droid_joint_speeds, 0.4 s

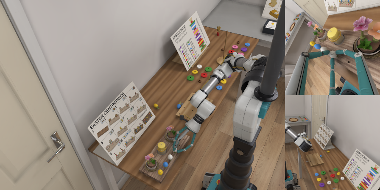R joints 48 44 -89 126 -150 41 13, 333 105 60, 29 69 -67, -5 -69 -73, 23, tips 0 -18 199, 16 10 199, -15 9 200. Torso joints 399. Base. Camera -116 863 1388, 46 -54 -70, -82 -56 -10

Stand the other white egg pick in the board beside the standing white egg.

[0.00, 0.00, 0.00, 0.00, 0.00, 0.00, 0.00, 0.84, 0.000, -0.011, 0.001, 0.018, 0.009, 0.002, -0.018, 0.009, 0.002, 0.000, 0.000, 0.000, 0.000]
